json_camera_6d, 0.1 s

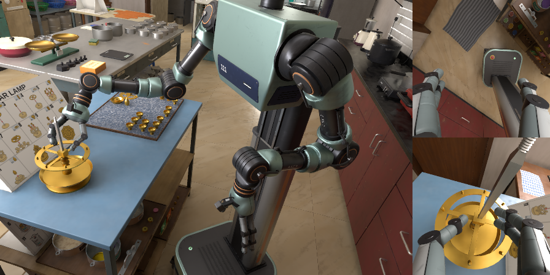R -494 21 952, -28 93 -23, -94 -31 -14, 46, tips 0 -32 146, 12 31 147, -12 30 146. L 84 261 806, -11 83 55, -43 -54 73, 126, tips 0 75 145, 12 -74 147, -12 -74 147. Base. Camera 1526, 10 -83 -55
{"right": {"position": [-0.494, 0.021, 0.952], "rotation": [0.206, -0.174, -0.963, -0.938, -0.314, -0.144], "gripper": 0.046, "thumb": [0.000, -0.032, 0.146], "index": [0.012, 0.031, 0.147], "middle": [-0.012, 0.030, 0.146]}, "left": {"position": [0.084, 0.261, 0.806], "rotation": [-0.898, 0.156, -0.411, -0.427, -0.535, 0.729], "gripper": 0.126, "thumb": [0.000, 0.075, 0.145], "index": [0.012, -0.074, 0.147], "middle": [-0.012, -0.074, 0.147]}, "base": [0.000, 0.000, 0.000]}

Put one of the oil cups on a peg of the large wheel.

{"right": {"position": [-0.485, -0.015, 0.976], "rotation": [0.215, -0.159, -0.964, -0.943, -0.289, -0.163], "gripper": 0.046, "thumb": [0.000, -0.033, 0.146], "index": [0.012, 0.031, 0.147], "middle": [-0.012, 0.031, 0.146]}, "left": {"position": [0.084, 0.261, 0.807], "rotation": [-0.898, 0.155, -0.412, -0.427, -0.534, 0.730], "gripper": 0.126, "thumb": [0.000, 0.075, 0.145], "index": [0.012, -0.074, 0.147], "middle": [-0.012, -0.074, 0.147]}, "base": [0.000, 0.000, 0.000]}
